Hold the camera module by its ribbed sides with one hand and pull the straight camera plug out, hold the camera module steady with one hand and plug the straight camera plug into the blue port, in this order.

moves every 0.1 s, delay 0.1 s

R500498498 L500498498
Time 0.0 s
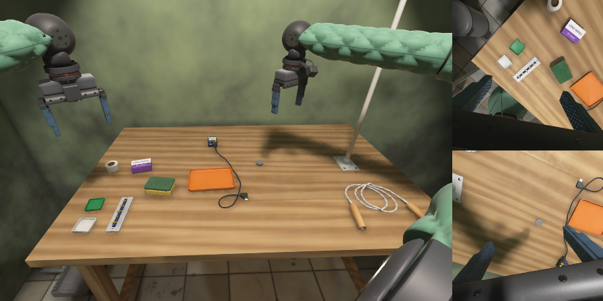C533 R551577430500600500419500442110e646527346 L404571385500600500581500558110e341534276

R499499499500498500500 L501499500
R497500500500495500500 L504501502501502500500
R493502503500490500500 L508504507503504500500
R489504507500484500462 L513506513504505499460
R483508510499477500500 L519509519506507499460
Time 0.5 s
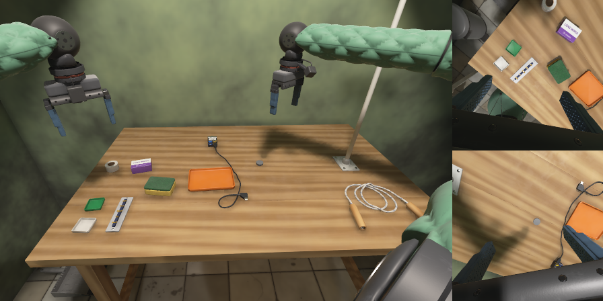C533 R548578432500600499426500433110e644525347 L407572387500600502583499555099e342535277

R478511514499472500500 L524512524507509499462
R474512517499468501500e462465522 L528514529508510499500e520512525
R470514519500465501500e450451522 L534516533509511500500e525512528
R467515521500465501500e438445523 L536517536510511500500e528515530
R463518524499463501500e428451527 L540521540510512500500e533519534
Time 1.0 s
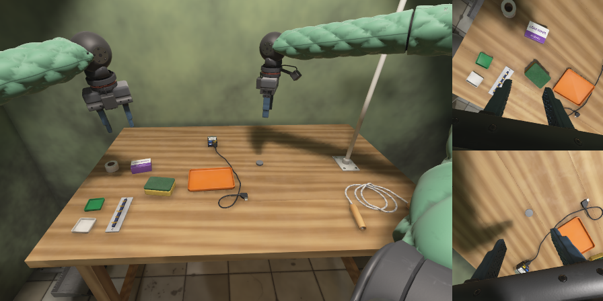C533 R535586441501600497473497404072e628508355 L422581403503599515592491539050e350540287

R460521527499462502500e427470532 L543525544510512501500e538521536
R460525527500463502500e439497535 L544528544510511502500e540522535
R460527528500462502500e447517537 L546531546511512502500e543524534
R460529528499461503500e450527538 L547532547511512502500e546525533
R459529527499461503500 L546533546511512502500e549527532
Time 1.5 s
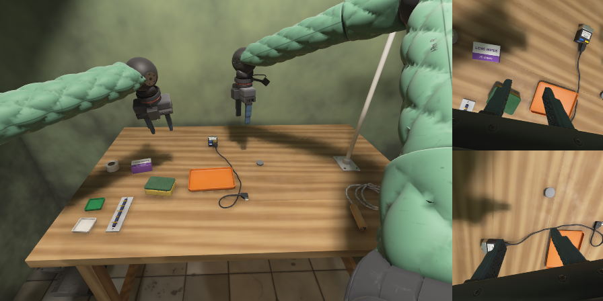C533 R514600457501600495543495410072e597496370 L446596427506595531598488516050e369549303

R459528527500461503500 L545532545512512503500e551527530
R460527526500461503500 L543531543512511503500
R463525524500461503500 L540528539512511504500
R468523521499462503500 L535526535511510504500e550524521
R474520517499466503500 L530523529510509504500e544522515
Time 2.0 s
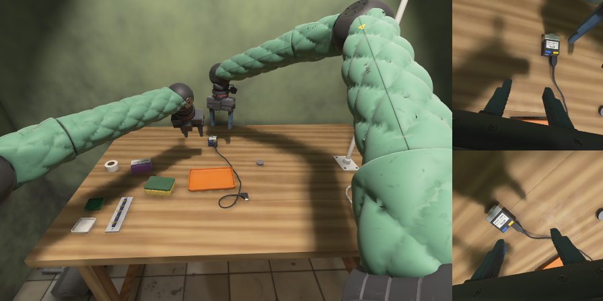C533 R493616471501600492592496462072e574511385 L469614450509588547599493493050e393561316

R479517514500472503500 L524520523509508503500e538521512
R484513511501479502500 L517516517507506503500
R490510507501486501500e471517508 L510513511505504502500
R494507503500491501500e472510506 L507511505
R497505500e479510505 L502507501
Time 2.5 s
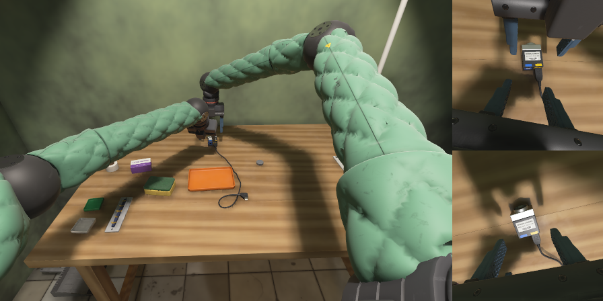C533 R483625477501600491600500503072e560521390 L479625461511582556598500480050e407568320

R500503499e484511505 L501504499501500500500
R500501499501500500500e487511504
Re489511504 L500500499
hold
L500498498
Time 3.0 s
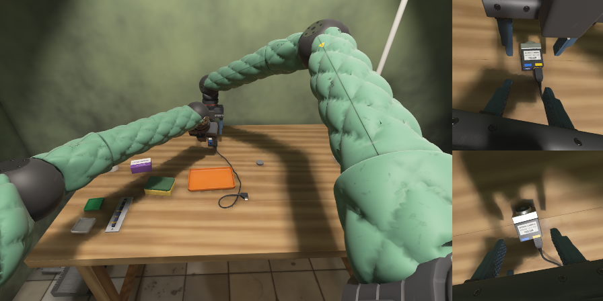C533 R483628478501600492600500505072e557521391 L480627461511582556598500480050e409570321

hold
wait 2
R500497498 L500497498
R501496497 L500496497
R501496497
R500496498
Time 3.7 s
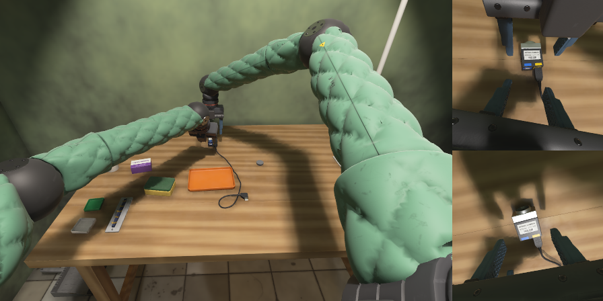C533 R483627477501600492600500504072e557520391 L480627461511582556598500480050e408570321

L500497498
hold
R500499498
R500501499500499500500
R501504499500498500486e487514505
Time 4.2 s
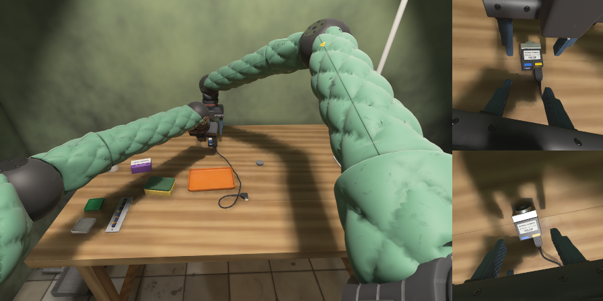C533 R483627477501600491600500505072e558520391 L480627461511582556598500480050e408569321

R501511499500498500500e481511504
R501517499500498500500e473509504
R500520499500498500500e468508504
R500519499e467509504
R501514499e472510503 L500498498
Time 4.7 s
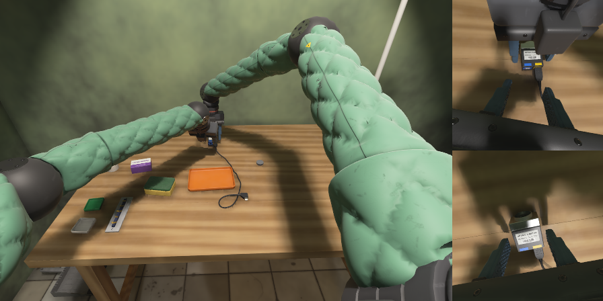C533 R484637478501600491600500508058e551520391 L480626461511582556598500480050e408570321

R501507499e479512503
R500501498e485513504
Re489514505
hold
R500498499500500500472
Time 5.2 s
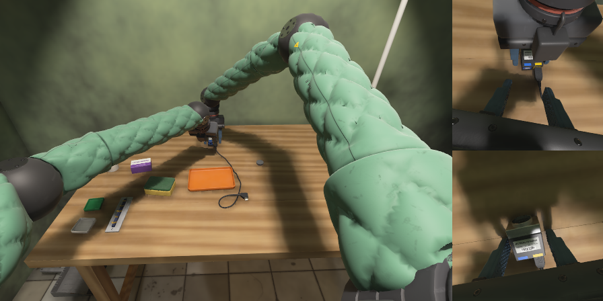C533 R484640478501600491600500508058e545518391 L480626461511582556598500480050e408569321

hold
hold
hold
hold
R499498495501502500500
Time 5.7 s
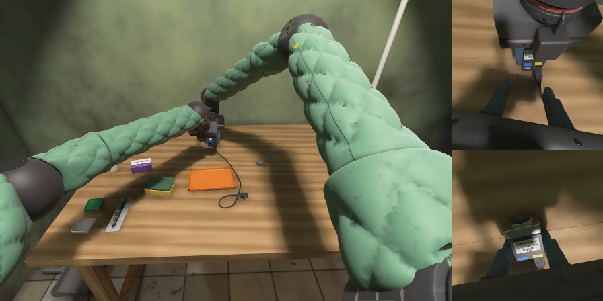C533 R484640478501600491600500508043e545518391 L480627461511582556598500480050e408569321

R497498492500506500500e499515504 L501499499
R495498486500511500500e504514504 L502502499500499500500
R495498484500514500500e507514504 L503507499
R494498483500513500500e505513504 L503513498500499500500
R495498486500511500500e504514504 L502517498500499500487
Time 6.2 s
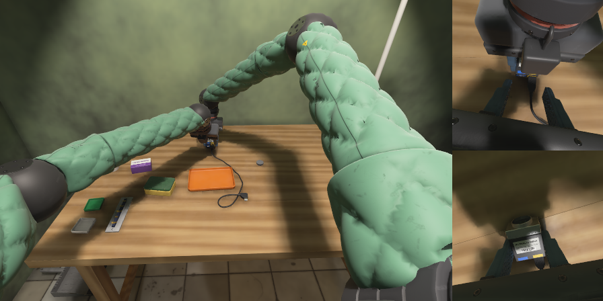C533 R482640472499600491600500492043e549518391 L481629461511582556598500481050e409570321

R496498491500507500500e500514504 L501518499500499500500
R498498495500503500500 L500516499
L499512498
L499506498
L500500498
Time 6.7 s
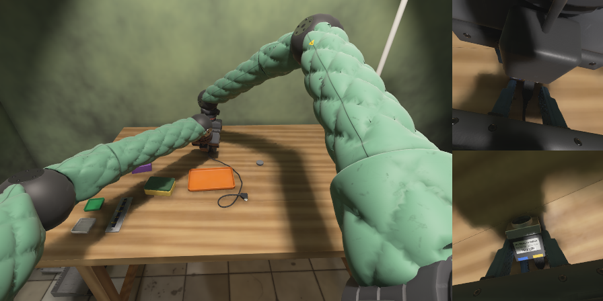C533 R480640469498600491599500483043e552518390 L481639461510582556598500482037e411576321

L500498498
hold
L500498499500500500462
hold
L500498498
hold
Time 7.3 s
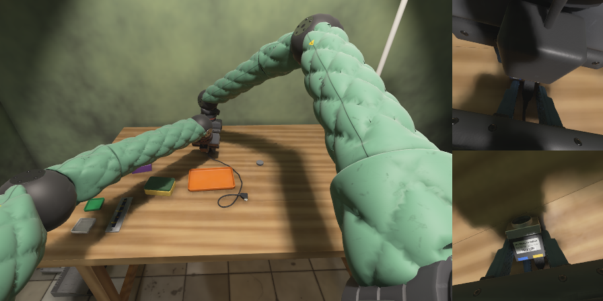C533 R480640469498600491599500483043e552518390 L481639461510582556598500482018e412576321

hold
hold
L499497496
L499497494
L499498491
R501498501501500500500 L498498487
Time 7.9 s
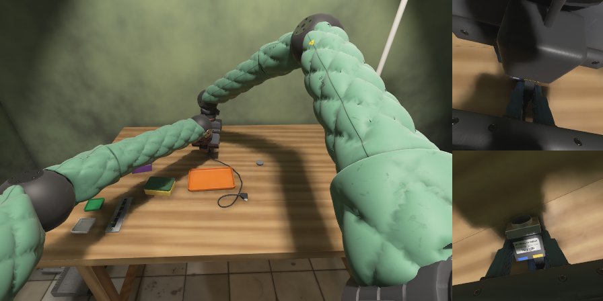C533 R480640469498600491598500483043e552518390 L481639461510582556598500482015e411576321

L498498482
L497497481
L497497482e493502498
R500498498500500500518 L498497484e494499498
L498495487e497501499
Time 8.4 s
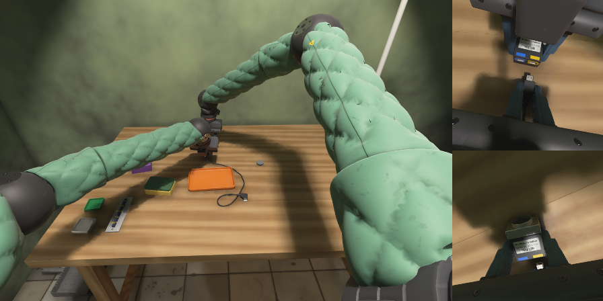C533 R480640470498600491598500483043e552518390 L480639453510582556598500482015e402575318

L499492489500500500500
R500497499 L498488492501500500500
L498487494503500500500
R500493499501503500500 L498485496505500499500
R500488498501506500500 L499483496507500499500
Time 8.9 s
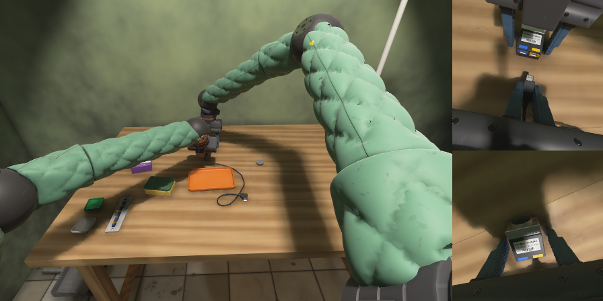C533 R480640470498600491599500483061e552518390 L479635449510581558598500483015e396572317

R500482498500510499500e497506502 L498481496510500498500
R500477498499514498500e499508503 L498479495513500498500
R500471499499520498500e498501500 L498478495515500497500
R500465498499526498500e500498499 L498476496517500497500
R499461495497528497500e501499499 L498475496519500497500
